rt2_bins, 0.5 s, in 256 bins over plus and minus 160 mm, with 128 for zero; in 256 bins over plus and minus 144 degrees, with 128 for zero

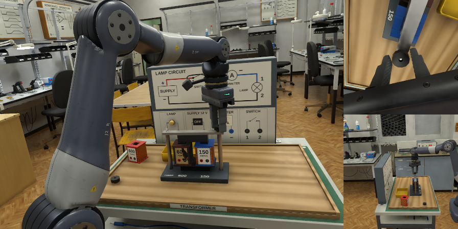R 508 -189 1035, 0 0 -100, 75 66 0, 36. Camera -216 -352 1294, 88 38 -27, 37 -92 -10

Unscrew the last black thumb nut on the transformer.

0 128 128 128 128 128 74 171
